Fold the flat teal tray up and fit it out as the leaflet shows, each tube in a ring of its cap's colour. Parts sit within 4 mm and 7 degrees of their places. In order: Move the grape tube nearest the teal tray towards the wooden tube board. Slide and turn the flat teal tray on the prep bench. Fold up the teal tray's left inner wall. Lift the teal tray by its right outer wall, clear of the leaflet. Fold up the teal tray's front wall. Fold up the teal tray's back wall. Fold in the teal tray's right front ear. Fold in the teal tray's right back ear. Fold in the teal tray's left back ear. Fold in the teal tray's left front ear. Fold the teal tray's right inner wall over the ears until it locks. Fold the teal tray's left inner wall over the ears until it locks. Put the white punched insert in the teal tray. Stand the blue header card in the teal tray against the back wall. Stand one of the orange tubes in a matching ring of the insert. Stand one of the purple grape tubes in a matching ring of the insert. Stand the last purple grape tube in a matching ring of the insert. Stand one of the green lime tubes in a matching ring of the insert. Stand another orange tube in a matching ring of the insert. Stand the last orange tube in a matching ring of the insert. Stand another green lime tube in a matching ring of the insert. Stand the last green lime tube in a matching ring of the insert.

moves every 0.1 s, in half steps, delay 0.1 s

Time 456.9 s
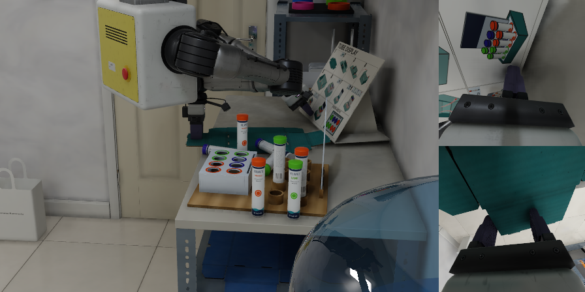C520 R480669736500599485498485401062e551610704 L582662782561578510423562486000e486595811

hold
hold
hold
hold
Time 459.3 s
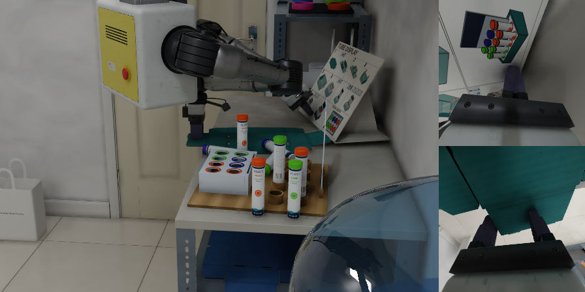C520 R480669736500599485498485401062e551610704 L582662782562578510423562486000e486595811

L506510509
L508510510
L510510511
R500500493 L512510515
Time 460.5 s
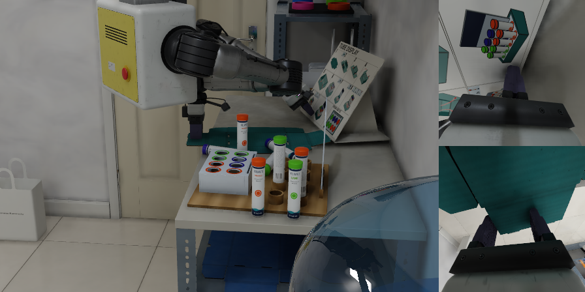C520 R480669737499599485499485401063e551610704 L583662782562578510423562485000e487595811

hold
hold
hold
hold
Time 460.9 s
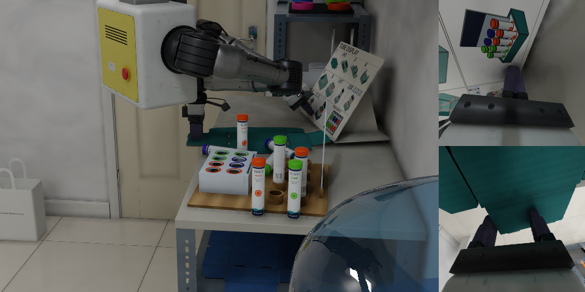C520 R480669737500599485498485401062e551610704 L583662782561578510423562485000e487595811

hold
hold
hold
hold
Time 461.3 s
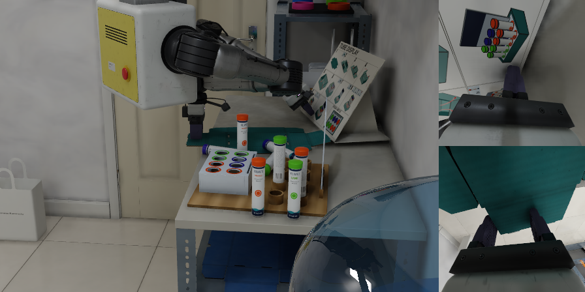C520 R480669737499599485498485401062e551610704 L583662782562578510423562485000e487595811

hold
L510510511
L511512512
L511512512
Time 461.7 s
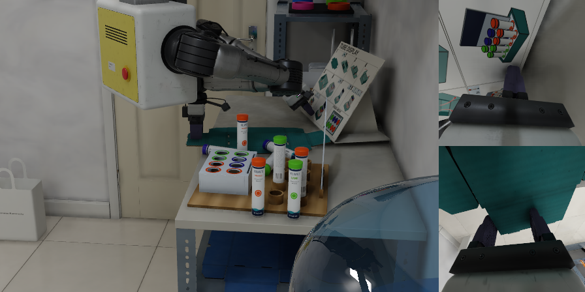C520 R480669737499599485498485401062e551610704 L583662783561578510423562485000e487595810

R505502491 L513510513
hold
hold
R506500490
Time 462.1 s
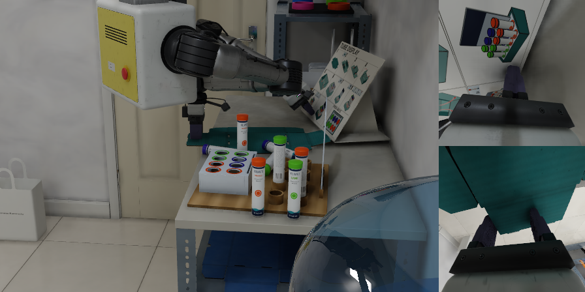C520 R480669737499599485498485401063e551610704 L584662783561578510423562486000e487595810

hold
hold
hold
hold
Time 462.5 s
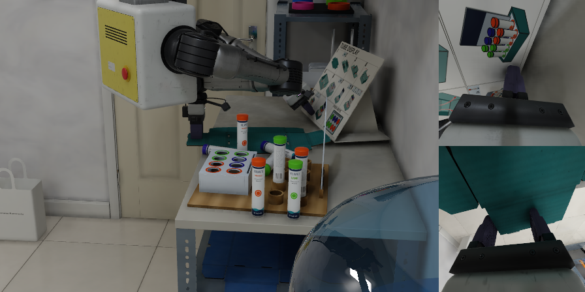C520 R480669737499599485499485401063e551610704 L584662783561578510423562486000e487595810

hold
hold
hold
hold
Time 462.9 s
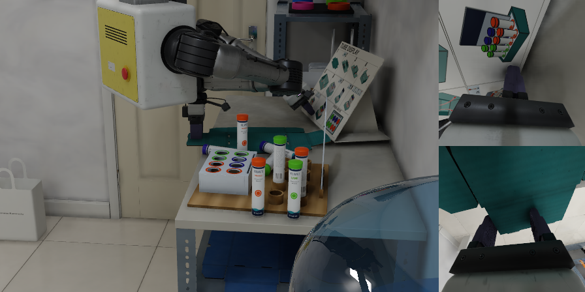C520 R480669737499599485499485401063e551610703 L584661783561578510423562485000e487595810

hold
hold
hold
hold
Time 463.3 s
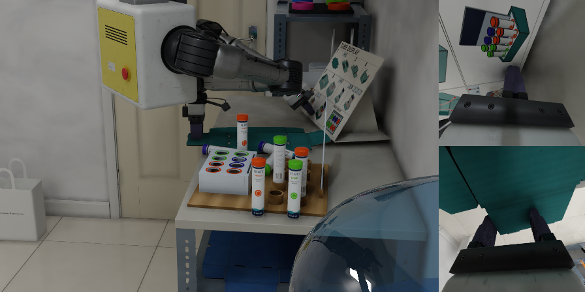C520 R480669737499599485499485401063e551610704 L584662783561578510423562485000e487595810

hold
hold
L511512512
L513512513
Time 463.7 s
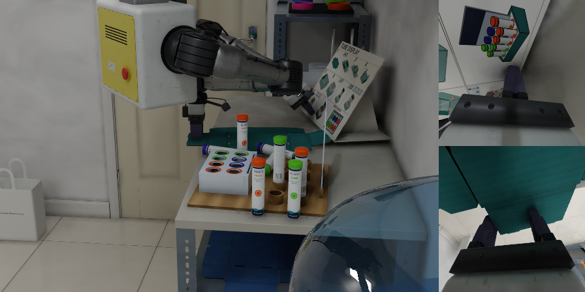C520 R480669737499599485499485401063e551610704 L584662783561578510423562485000e487595810

L517512515
R504502490 L517512515
hold
hold
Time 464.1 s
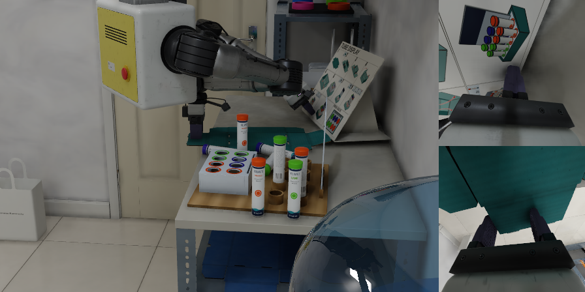C520 R480669737499599485499485401063e551610703 L584661784562578509423562486000e487595810

hold
hold
hold
hold
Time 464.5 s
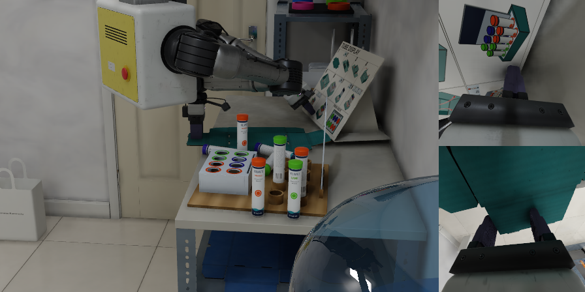C520 R480669737499599485499485401063e551610703 L584662784561578509423562486000e487595810

hold
hold
hold
hold
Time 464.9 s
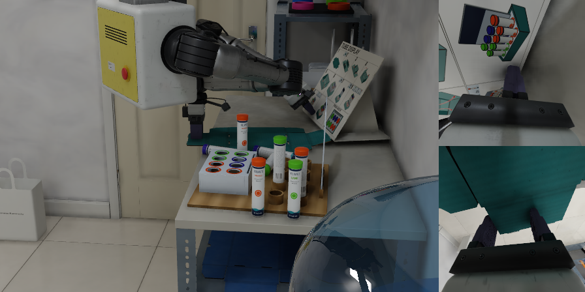C520 R480669737499599484499484401063e551610704 L584661784562578509423562486000e487595810

hold
hold
L507518507
hold
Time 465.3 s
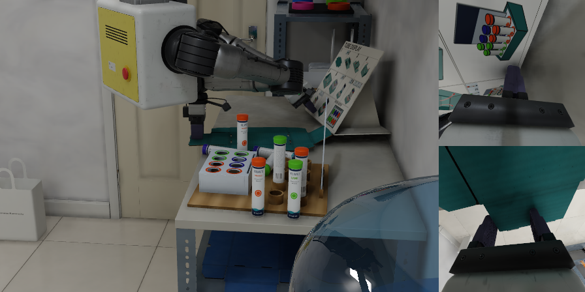C520 R480669736499599485498485401062e551610703 L585661785562578509424563486000e487595810

hold
hold
R505500491
hold
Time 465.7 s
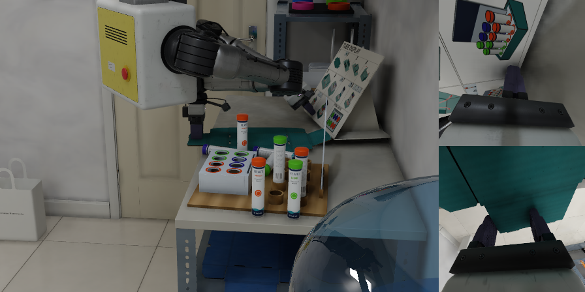C520 R480669737499599485498485401063e551610703 L585662784562578509423562486000e487595810

hold
hold
L513510510
L516510512
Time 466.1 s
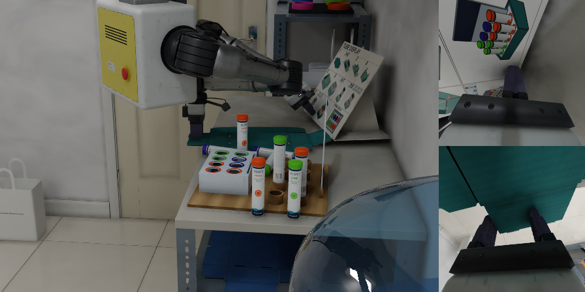C520 R480669737499599485499485401062e551610703 L585662784561578509423562486000e487595810

L517510515
R507502488 L517510515
L517510515
hold
